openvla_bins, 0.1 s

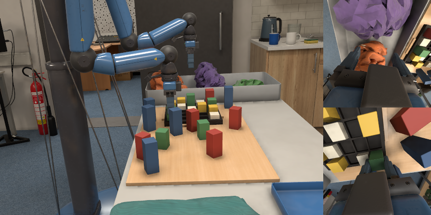R 39 6 1245, 6 95 32, -4 32 -95, 39. L 153 -231 1595, 6 95 32, -4 32 -95, 94. Base. Camera 480, -6 -95 -32

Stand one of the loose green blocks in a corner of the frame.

128 128 128 128 128 128 149 128 128 128 128 128 128 255 128 128 128
